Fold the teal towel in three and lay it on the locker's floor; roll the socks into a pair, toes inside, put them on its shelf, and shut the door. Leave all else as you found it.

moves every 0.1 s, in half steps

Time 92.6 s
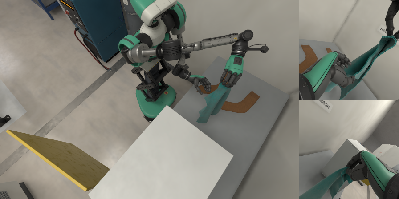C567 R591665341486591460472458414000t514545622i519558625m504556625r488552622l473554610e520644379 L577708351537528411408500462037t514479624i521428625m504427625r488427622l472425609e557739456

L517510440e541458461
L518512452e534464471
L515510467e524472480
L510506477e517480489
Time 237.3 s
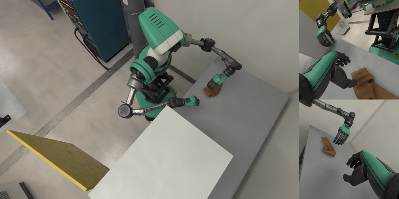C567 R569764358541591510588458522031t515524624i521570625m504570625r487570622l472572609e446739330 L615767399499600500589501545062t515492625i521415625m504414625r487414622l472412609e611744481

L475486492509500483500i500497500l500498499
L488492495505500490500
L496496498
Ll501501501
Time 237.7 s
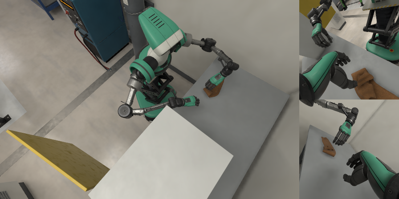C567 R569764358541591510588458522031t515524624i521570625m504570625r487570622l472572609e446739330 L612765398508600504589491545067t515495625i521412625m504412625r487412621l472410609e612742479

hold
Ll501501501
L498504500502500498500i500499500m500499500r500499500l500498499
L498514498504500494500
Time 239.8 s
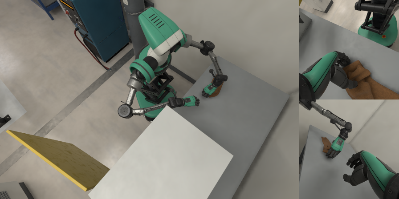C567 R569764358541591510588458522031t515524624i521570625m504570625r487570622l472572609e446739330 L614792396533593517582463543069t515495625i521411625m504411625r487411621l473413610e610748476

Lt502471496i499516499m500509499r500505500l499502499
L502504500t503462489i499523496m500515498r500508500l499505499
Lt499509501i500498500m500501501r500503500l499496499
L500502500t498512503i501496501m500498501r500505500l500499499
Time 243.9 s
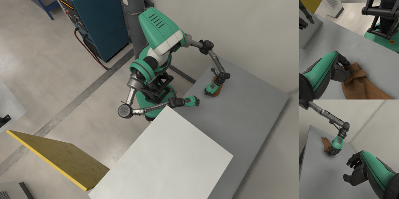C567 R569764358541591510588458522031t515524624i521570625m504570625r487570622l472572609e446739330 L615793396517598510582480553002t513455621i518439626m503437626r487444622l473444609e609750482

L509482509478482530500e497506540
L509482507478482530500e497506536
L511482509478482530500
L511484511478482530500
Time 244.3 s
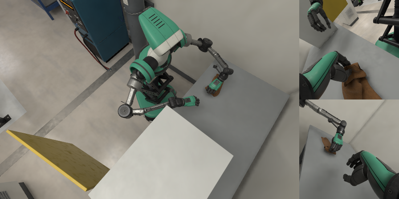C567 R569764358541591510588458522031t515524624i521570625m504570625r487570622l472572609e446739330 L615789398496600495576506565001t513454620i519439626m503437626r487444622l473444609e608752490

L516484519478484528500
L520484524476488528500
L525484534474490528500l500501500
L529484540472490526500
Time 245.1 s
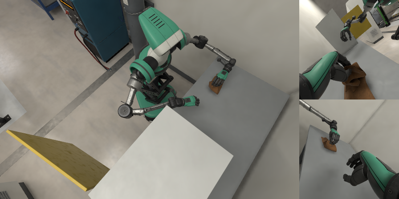C567 R569764358541591510588458522031t515524624i521570625m504570625r487570622l472572609e446739330 L625783410463583457554556562001t513453620i519438626m503437627r487444623l473445609e603758504

L540526553474494524500
L538530551474494522500
L527524538479496518500
L516518525487498511500
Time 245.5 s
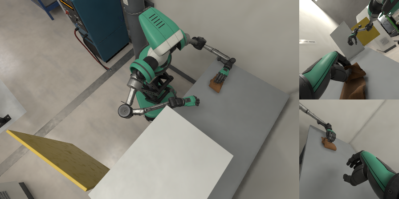C567 R569764358541591510588458522031t515524624i521570625m504570625r487570622l472572609e446739330 L632787419454567442542574553001t513453620i519438626m503437627r487444623l473445609e600762504

L507508511495500506500
hold
hold
hold
hold
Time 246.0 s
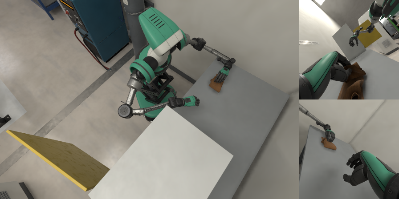C567 R569764358541591510588458522031t515524624i521570625m504570625r487570622l472572609e446739330 L633788420452564440539577551001t513453620i519438626m503437627r487444623l473445609e600763503

hold
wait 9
Lt506477488i501523491m502514494r501501499l500498500
L502498500t504496499i501512496m501508497r501498499l500495500
Lt502511504i500503499m501504498r501495499l500494500
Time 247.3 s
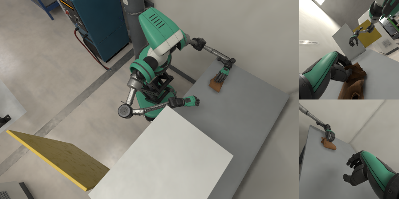C567 R569764358541591510588458522031t515524624i521570625m504570625r487570622l472572609e446739330 L633788420452564440540576551002t514454621i523439626m504436627r487443622l473443609e600763502

Lt501513504i498501499m500503498l500494500
Lt501512502i499500499m500503498r500497500
Lt500508501
Lt500503500
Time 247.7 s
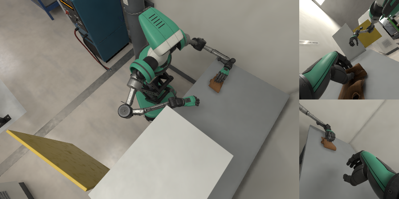C567 R569764358541591510588458522031t515524624i521570625m504570625r487570622l472572609e446739330 L633788420452564440540577551015t515470625i521440625m504440625r488439622l473437609e600762502

Lt500501500i500497500m500497500r500498500l500497500
Lt500502499i500495500m500495500r500495500l500495500
L502498502t500500499i500497500m500497500r500497500l500497500
L504494506504500498500t500505500i500494500m500493500r500493500l500493500
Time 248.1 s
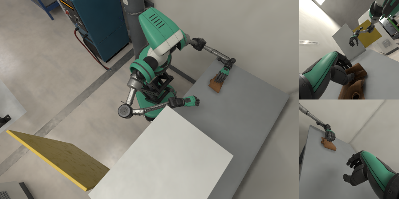C567 R569764358541591510588458522031t515524624i521570625m504570625r487570622l472572609e446739330 L634788420452564440540576551020t515471624i521435625m504436625r488435622l472433609e600762502

L509488511505500494500t500502500i500497500m500497500r500497500l500497500
L511480515511500489500t500508500i500493500m500493500r500493500l500493500
L513474517517500487500t500502500i500498500m500498500r500498500l500498500
L509468511523500482500t500507500i500494500m500493500r500494500l500494500
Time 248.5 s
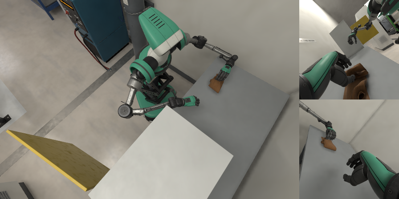C567 R569764358541591510588458522031t515524624i521570625m504570625r487570622l472572609e446739330 L636785424458573447545568558032t515477624i521430625m504430625r488429622l472427609e602759505

L504464506524500480500t500502500i500498500m500498500r500498500l500498500
L498458498528500478500t500507500i500493500m500493500r500493500l500493500
L496456494530500478500t500502500i500498500m500498500r500498500l500498500e512456519
L493458491530500476500t500507500i500493500m500493500r500493500l500493500
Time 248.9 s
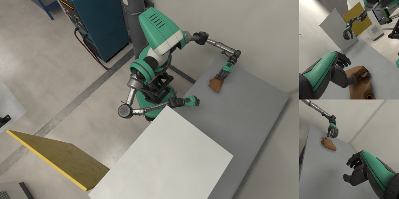C567 R569764358541591510588458522031t515524624i521570625m504570625r487570622l472572609e446739330 L636777424471588463555547570043t515482624i521424625m504424625r488423622l472421610e604751509

L491460489530500478500t500502500i500498500m500499500r500498500l500499500
L484464481528500478500t500507500i500494500m500494500r500494500l500494500
L480468476530500478500t500502500i500499500m500499500r500499500l500499500
L476472470530500476500t500507500i500494500m500493500r500494500l500494499
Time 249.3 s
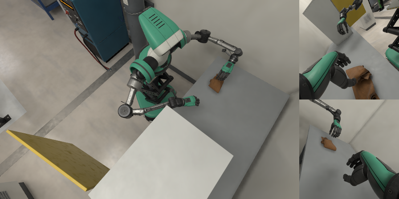C567 R569764358541591510588458522031t515524624i521570625m504570625r487570622l472572609e446739330 L634772421484597481560525576053t515487624i521419625m504419625r488418622l472416610e606745508

L473474466530500476500t500502500i500499500m500499500r500499500l500499499
L473476466528500478500t500506500i500494500m500494500r500494500l500494499
L475478468526502480500i500495500
L482482475519500484500
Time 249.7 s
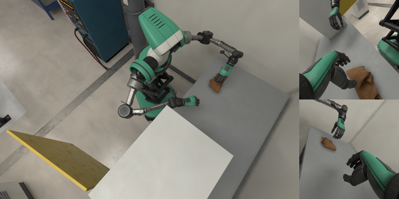C567 R569764358541591510588458522031t515524624i521570625m504570625r487570622l472572609e446739330 L630767415500600501562499579064t515493624i521414625m503414625r487413622l472410609e609742501

L487488483513500489500
L493494493507500493500
hold
Lr500499500
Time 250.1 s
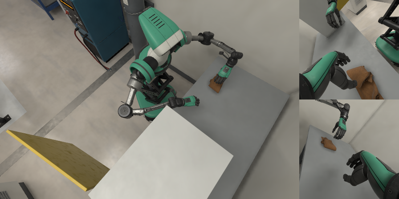C567 R569764358541591510588458522031t515524624i521570625m504570625r487570622l472572609e446739330 L628765413506600508561490578067t515494624i521412625m503412625r487411622l472410609e611741498

hold
Lt500502500i500499500m501498500r500498500l500499500
L498506498502502498500t500507500i500494500m501493500r500494500l500495498
L498516496504502496500t500502500i500499500m500498500r500499500l501500500
L495534490509504493500t500505500i500495500m500495500r500495500l500496498
L495548488513506489500t500502500i500498500m500498500r500498500l500499500
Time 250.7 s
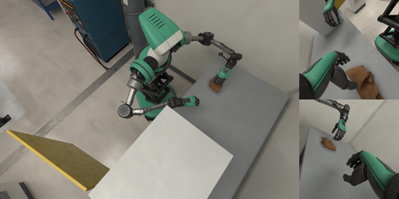C567 R569764358541591510588458522031t515524624i521570625m504570625r487570622l472572609e446739330 L628768413508599509562488577074t515498624i521409625m504408625r487408622l473408608e611742497

L495558486515508487500t500508500i500492500m500493500r500492500l500494498e502506480
L497562486515508487500m500494500l500495498
L499562492511506489500i500495500m500495500l500496498
L502558498507504493500
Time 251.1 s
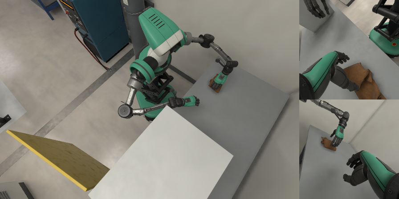C567 R569764358541591510588458522031t515524624i521570625m504570625r487570622l472572609e446739330 L628781410518596520564474572091t514506624i521400625m504401625r487400622l472401605e611744492

L504554506504502496500
L507548509
L507536509
L504524506
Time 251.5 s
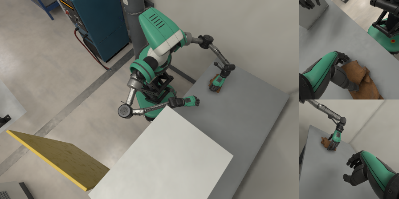C567 R569764358541591510588458522031t515524624i521570625m504570625r487570622l472572609e446739330 L629791412520596521564471571091t515506624i521400625m504400625r487400622l472402605e610747493

L502512502
hold
hold
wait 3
L500502500t500497500i500503500m500503500r500501500l500501500
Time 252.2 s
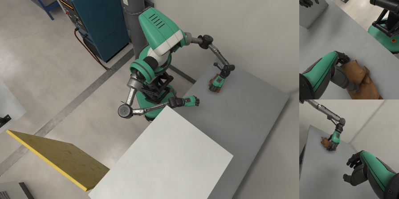C567 R569764358541591510588458522031t515524624i521570625m504570625r487570622l472572609e446739330 L629792412520596521565471571091t515506624i521400625m504400625r487400622l472402605e609748494

Lt501493501m500502500r500505500l500503501
L500504500t501478502i500510502m500506501r500506500
Lt502461498i499520501m500512500r500506500l499501500
Lt503455493i499525501m500515500l499499500
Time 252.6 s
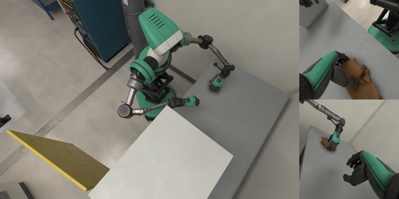C567 R569764358541591510588458522031t515524624i521570625m504570625r487570622l472572609e446739330 L629793412519596521565472571072t515492626i521406627m504404625r487405622l473408608e609748494

Lt502468491i500520498m500513499r500505500l499501501
L500500500t502477490i500524494m500523497r500510500l500506501
Lt500491496i500517495m500520498r500511500l500507501
L500500500t499504501i500505498m500508499r500506500l500503500
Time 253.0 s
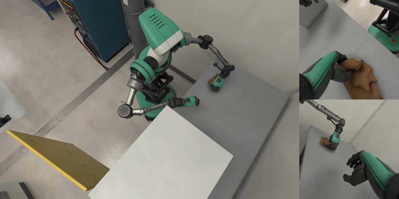C567 R569764358541591510588458522031t515524624i521570625m504570625r487570622l472572609e446739330 L629793412520596521564471571009t518456619i521432625m504431624r487416622l473414609e609748494

L500502500t498524506i500490501m500489502r500498500l500498500
Lt498536505i500480501m500480501r500493500l500495500
Lt498534503i500479501m500482501
Lt499520500i500488500m500491500l500498499
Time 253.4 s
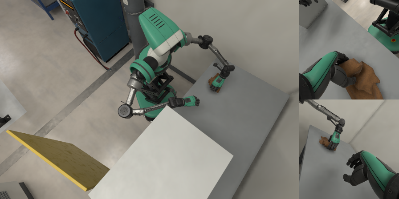C567 R569764358541591510588458522031t515524624i521570625m504570625r487570622l472572609e446739330 L629794412520596521565471571051t516484625i521419626m504417625r487413622l472410609e609748494

Lt500507499i501493499
Li501495499
Lt500496500i501500500m500503500r500502500l499499500
Lt500491500i500504500m500502500r500507500l499503500
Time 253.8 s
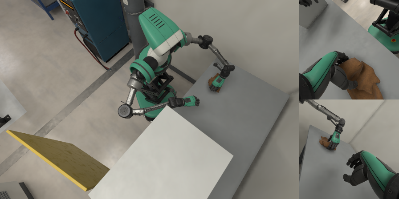C567 R569764358541591510588458522031t515524624i521570625m504570625r487570622l472572609e446739330 L629793412519596521565471571068t515495624i521412625m504412625r487411622l473413610e609748494

Lt501479499i499511500m500505499l499504499
L500504502t502464493i499520498m500510498r500506500l500504499
Lt504456486i499526496m500516498r500506500l500505499
Lt503470489i500520496m500515498r500509500l500508500
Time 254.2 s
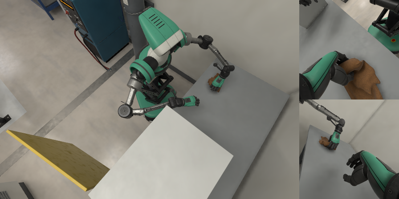C567 R569764358541591510588458522031t515524624i521570625m504570625r487570622l472572609e446739330 L629794412519596521565471571017t517459619i520432624m504423624r487420622l472418609e609748494

L500500500t501488495m500510499r500510500l500509500
Lt500500501i500506499m500503500r500505500l500505500
L500502500t498516505i500497501m500496502r500498500l500498500
Lt497526506i500490501m500492502r500494499l500494500
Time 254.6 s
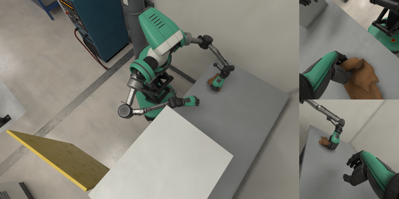C567 R569764358541591510588458522031t515524624i521570625m504570625r487570622l472572609e446739330 L629794412520596521564471571014t517460620i521433624m504430624r487427622l472425609e609748494

Lt498525505i500489502
Lt499517502i500493501
Lt500506500r500499500
Lt500501500i500497500
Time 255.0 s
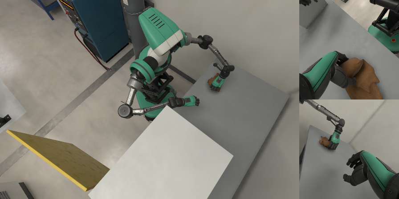C567 R569764358541591510588458522031t515524624i521570625m504570625r487570622l472572609e446739330 L629794412520596521564471571046t515485624i521425625m504423625r487422621l472420609e609748494

Lt500496500i501500500m500502500r500502500l500503500
Lt501488499i500505500r500507500l500507500
L500502500t502476495i500511498m500505499
Lt503468491i499517496m500509498r500506500l500505500
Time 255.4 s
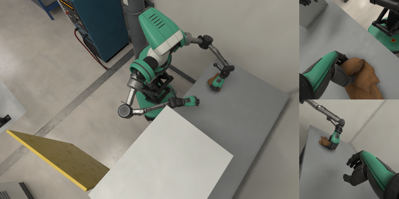C567 R569764358541591510588458522031t515524624i521570625m504570625r487570622l472572609e446739330 L629794412520596521565471571030t516473623i521430625m504426625r487428621l472426609e609748494

Lt501482495i500511498r500505500l500505500
Lt500496499i500505499r500505500
Lt499504501i500501500m500500501r500502500l500502500
L500500500t499511503i500496501m500497501r500498500l500497500
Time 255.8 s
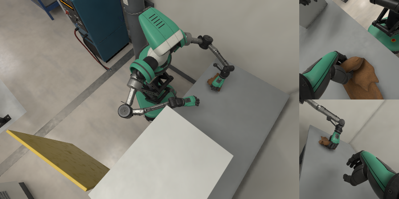C567 R569764358541591510588458522031t515524624i521570625m504570625r487570622l472572609e446739330 L630794412520596521565471571012t516462620i521437624m504432624r487433621l472431609e609748494

Lt499516504i500492502m500496502r500495500l500495500
Lt499514503m500497501
hold
Li500497500
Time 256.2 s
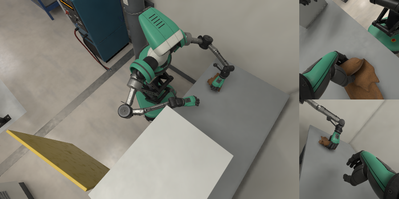C567 R569764358541591510588458522031t515524624i521570625m504570625r487570622l472572609e446739330 L630794412520596521565471571032t515477624i521431625m504429625r487428621l472426609e609748494

hold
Lt500497500i500501500m500503500r500502500l500503500
L498502500t501487498i500506499m500503499r500506500l500506500
Lt503473492i500513497m500506498r500506500
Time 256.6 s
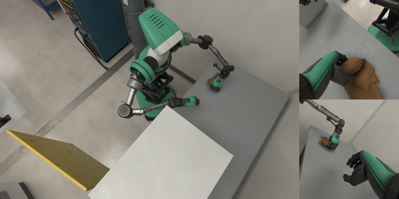C567 R569764358541591510588458522031t515524624i521570625m504570625r487570622l472572609e446739330 L629795412520596521565471571023t515470623i521433625m504431625r487432621l472430609e609748494

L500502502t504465486i500519494m500509497r500505500l500505500
Lt502480492i500512497m500507498r500504500l500504500
Lt502486494i499511497m500506499r500504500l500504500
Lt501488495i499511497r500504500l501503500
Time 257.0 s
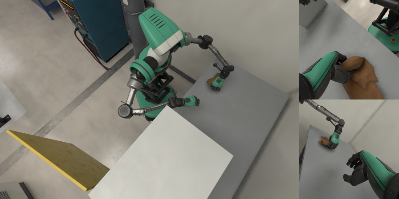C567 R569764358541591510588458522031t515524624i521570625m504570625r487570622l472572609e446739330 L629795412520596521565471571006t516459620i521438624m504437623r487437622l472435609e609748494

L500500500t503478489i499517494m500508498r500504500l501503500
L500502500t503478489l500503500
Lt504472485i499521492m501509497r500503500
L500502500t504470484i499522492m501509497l500502500
